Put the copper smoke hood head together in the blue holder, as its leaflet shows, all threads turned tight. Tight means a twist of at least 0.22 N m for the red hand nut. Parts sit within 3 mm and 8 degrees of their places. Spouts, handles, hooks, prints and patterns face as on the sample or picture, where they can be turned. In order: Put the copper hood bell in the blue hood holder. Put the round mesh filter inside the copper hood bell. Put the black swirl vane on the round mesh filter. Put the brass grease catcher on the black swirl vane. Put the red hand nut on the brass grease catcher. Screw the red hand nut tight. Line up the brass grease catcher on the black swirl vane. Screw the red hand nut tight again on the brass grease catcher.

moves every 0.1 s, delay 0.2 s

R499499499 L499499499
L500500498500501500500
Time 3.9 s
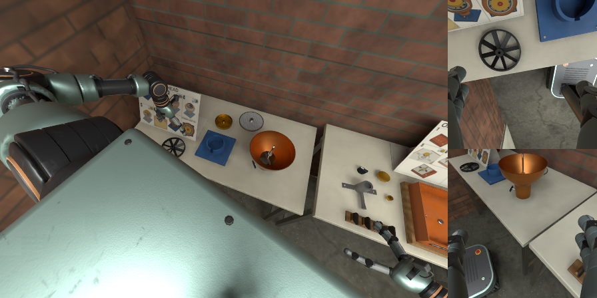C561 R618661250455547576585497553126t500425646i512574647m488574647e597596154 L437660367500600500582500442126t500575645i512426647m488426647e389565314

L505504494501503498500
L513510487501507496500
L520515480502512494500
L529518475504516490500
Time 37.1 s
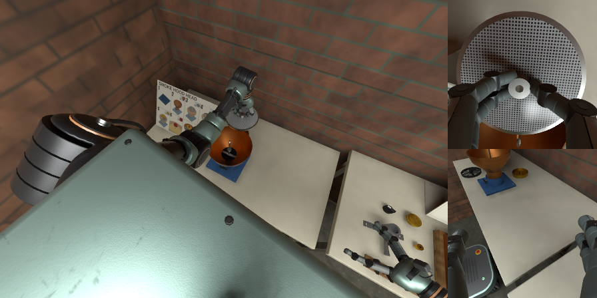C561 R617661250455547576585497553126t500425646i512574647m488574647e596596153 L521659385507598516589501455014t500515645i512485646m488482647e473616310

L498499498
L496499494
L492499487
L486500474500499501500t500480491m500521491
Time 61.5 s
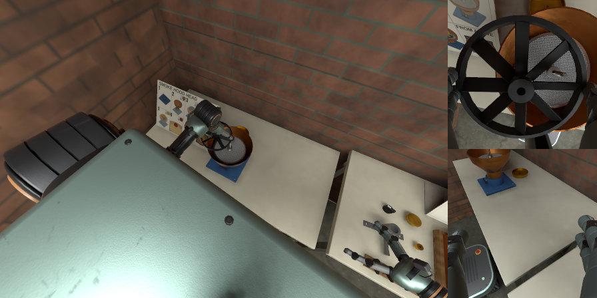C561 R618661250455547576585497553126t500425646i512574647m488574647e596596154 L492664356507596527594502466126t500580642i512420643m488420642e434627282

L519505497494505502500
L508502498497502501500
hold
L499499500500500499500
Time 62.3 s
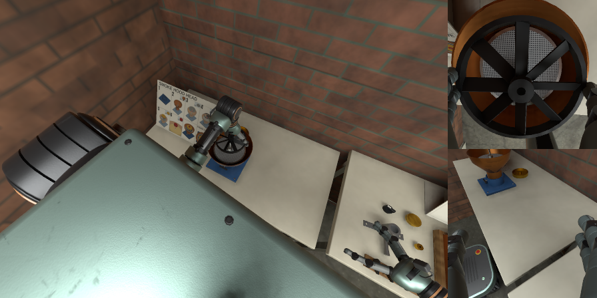C561 R618661250455547576585497553126t500425646i512574647m488574647e596596154 L506667354506599512590500456126t500580642i512420643m488420642e457629285

hold
L497499500
hold
hold
hold
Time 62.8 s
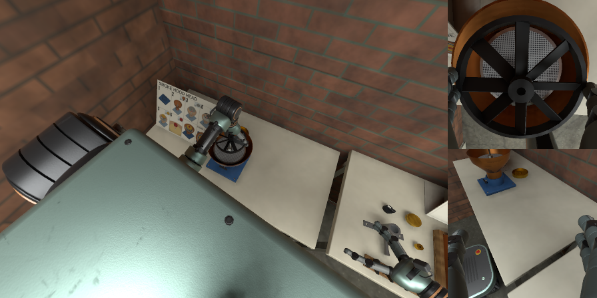C561 R617661250455547576585497553126t500425646i512574647m488574647e596596154 L506667354506599513590500456126t500580642i512420643m488420642e457629285

L498501498499502500500
L497503497499503500500
L497504498
L498505499
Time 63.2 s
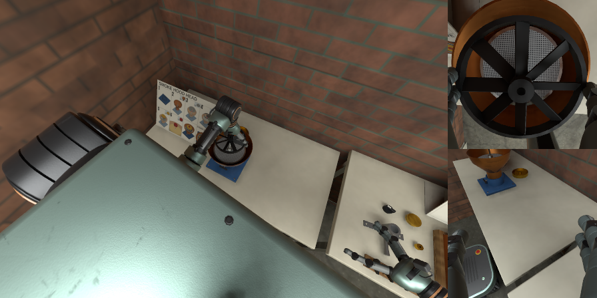C561 R617661250455547576585497553126t500425646i512574647m488574647e596596154 L506667354506599512589500454126t500580642i512420643m488420642e456629285

L499505500
L499503500
hold
L499500499
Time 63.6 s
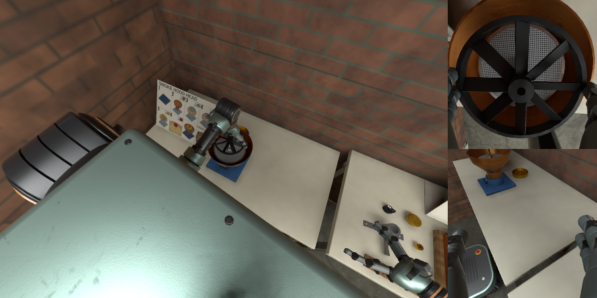C561 R618661250455547576585497553126t500425646i512574647m488574647e596596154 L505670354506599511589500453126t500580642i512420643m488420643e456629284

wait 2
L498505500
L498511500
L498517500
L499521499
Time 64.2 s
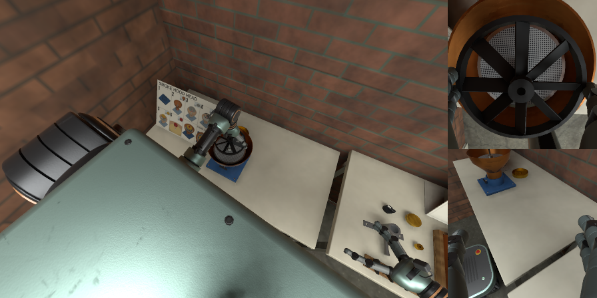C561 R617661250455547576585497553126t500425646i512574647m488574647e596596154 L505671354506599511589500454126t500580642i512420643m488420643e456629284

L499521499
L498519499
L498513500
L498508500
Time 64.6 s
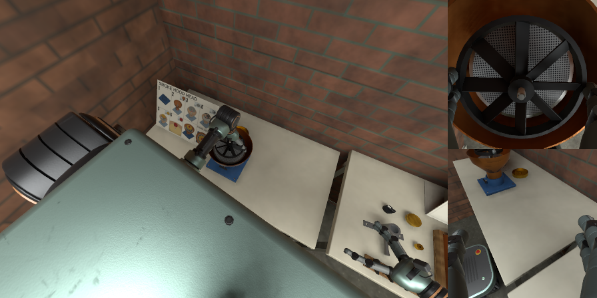C561 R617661250455547576585497553126t500425646i512574647m488574647e596596154 L505680354506599511589500454126t500580642i512420643m488420643e456629283

L499503499
L499500499
hold
hold
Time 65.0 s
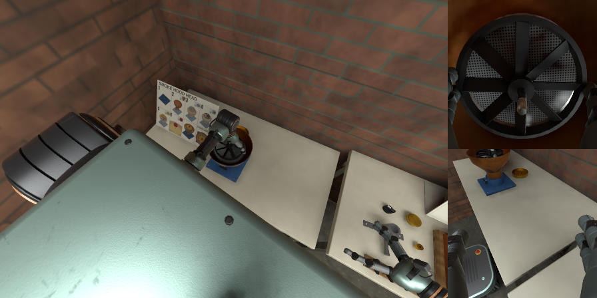C561 R617661250455547576585497553126t500425646i512574647m488574647e596596154 L505684354506599511589500454126t500580642i512420643m488420643e456629282

Lt500490504i500509504m500509504
L499501500t500500501i500500501m500500501
Lt500501499i500499499m500499499
L498499500t500502498i500498498m500498498
L498493500t500503497i500497497m500497497
L499486500t500509494i500492494m500492495
L499474500t500508495i500493496m500494496
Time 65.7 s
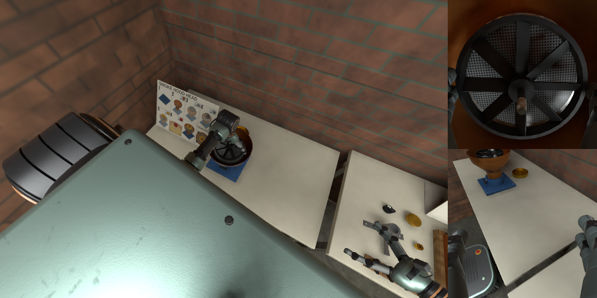C561 R618661250455547576585497553126t500425646i512574647m488574647e596596154 L505684354506599511589500454126t500583640i512418641m488417641e456629282

L499463500t500505497i500496498
L499458498503501499500
L499458496507502497500
L498465493511503494500i500499500
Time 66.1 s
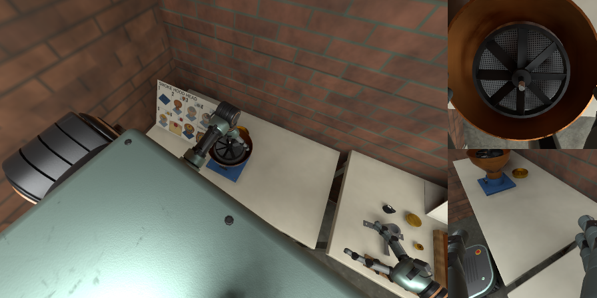C561 R618661250455547576585497553126t500425646i512574647m488574647e596596154 L505671354507599512588500453126t500591635i512411637m488411637e456629283

L498473492514504491500
L498477491516504490500
L498479491516504491500
L499480491516505491500
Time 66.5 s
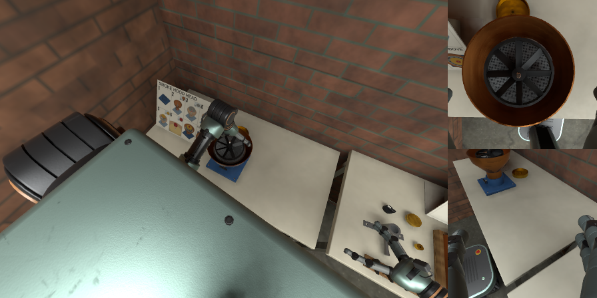C561 R617661250455547576585497553126t500425646i512574647m488574647e596596154 L506657351517594529586500449126t500591635i512410637m488411637e451630277

L499480492516505491500
L499481492515504491500
L498483493514503492500
L498487494511502493500
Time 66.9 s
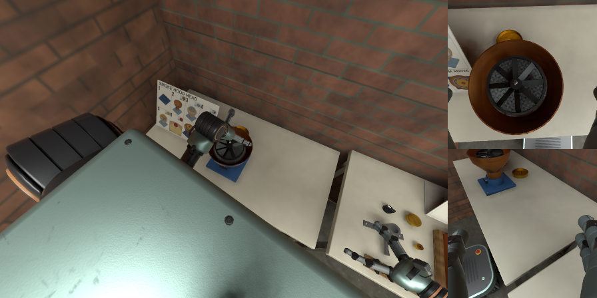C561 R618661251455547576585497553126t500425646i512574647m488574647e596597154 L506648348531581549582502443126t500591635i512410637m488411637e444629262

L499492496506502496500
L499496499503501498500
hold
hold
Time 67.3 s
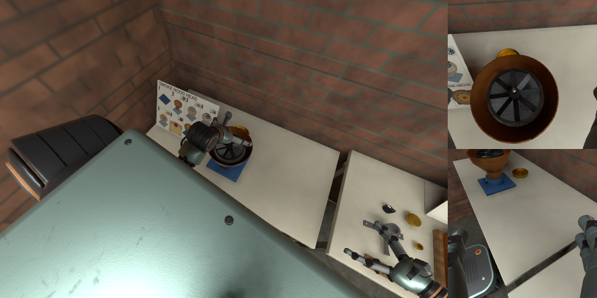C561 R618661251455547576585497553126t500425646i512574647m488574647e597597154 L506643347539571558581504441126t500591635i512410637m488411637e439627253

hold
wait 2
B501502501
B505508503
B510516507
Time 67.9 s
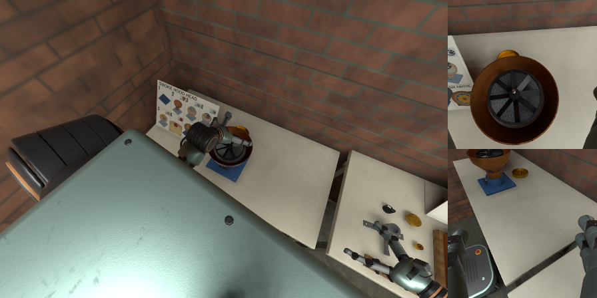C561 R618661251455547576585497553126t500425646i512574647m488574647e596597154 L506643347539571558581504441126t500591635i512410637m488411637e438627252

B515525511
B519532514
B523540517
B526546520
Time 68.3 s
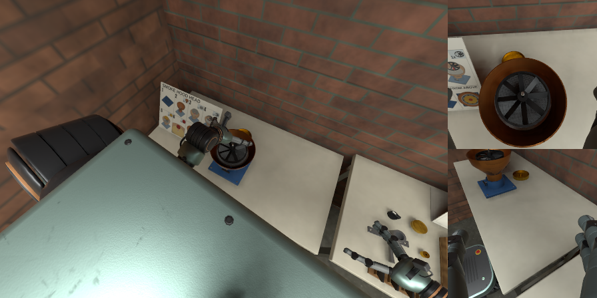C561 R617661252455546576585497553126t500425646i512574647m488574647e595597156 L506642348539571559581504441126t500591635i512410637m488411637e436627255

B529550522
L499499499 B532554524
B533558526
B534560526
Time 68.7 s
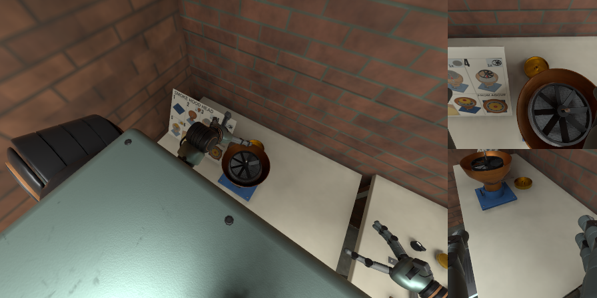C561 R617661251455547576585497553126t500425646i512574647m488574647e596596154 L506643347539571558581504441126t500591635i512410637m488411637e438627253

B534560526
B533558526
B531555525
B531554524
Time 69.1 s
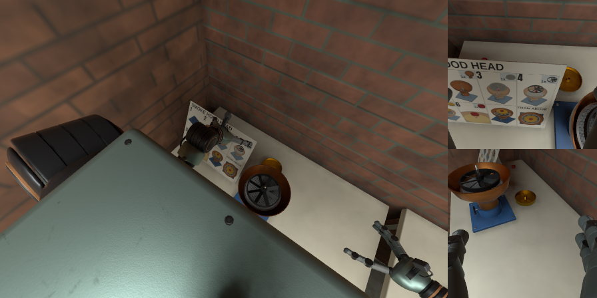C561 R617661251455547576585497553126t500425646i512574647m488574647e596596154 L506643347539571558581504441126t500591635i512410637m488411637e437627252

B528549521
B524542518
B521536516
B518530513
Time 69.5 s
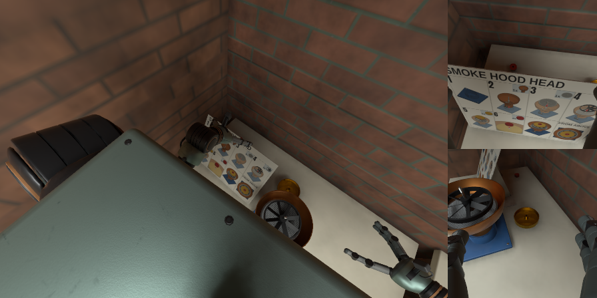C561 R618661250455547576585497553126t500425646i512574647m488574647e597596153 L506643346540571558581503441126t500591635i512410637m488411637e438627251

B512521509
B508513506
hold
hold
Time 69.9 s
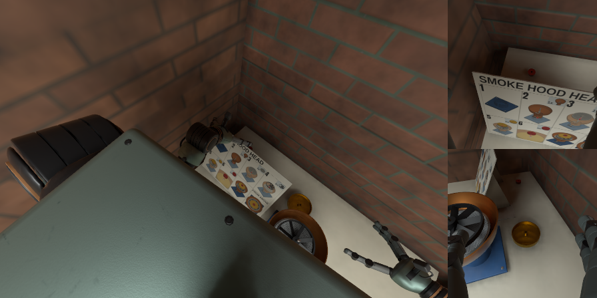C561 R618660250455547576585497553126t500425646i512574647m488574647e597596152 L506643346540571558581503441126t500591635i512410637m488411637e439627250

R501500498 B500500500
R500503503500499498500
R499507512498499496500
R500514523497498493500
